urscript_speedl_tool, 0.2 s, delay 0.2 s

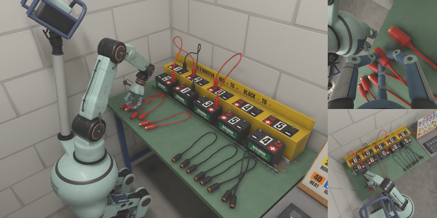R -255 905 1234, -46 82 -34, 65 57 50, 19, tips 0 -16 144, 18 8 146, -16 7 146. Base. Camera 949, -3 61 80, 100 5 0

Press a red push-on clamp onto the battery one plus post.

speedl(in_tool([-0.073, 0.015, -0.062, -1.01, 0.02, 0.00]), a=5)
rq_move(246)
set_thumb([0.000, 0.000, 0.000])
set_index([0.000, 0.000, 0.000])
set_middle([0.000, 0.000, 0.000])
set_base([0.000, 0.000, 0.00])
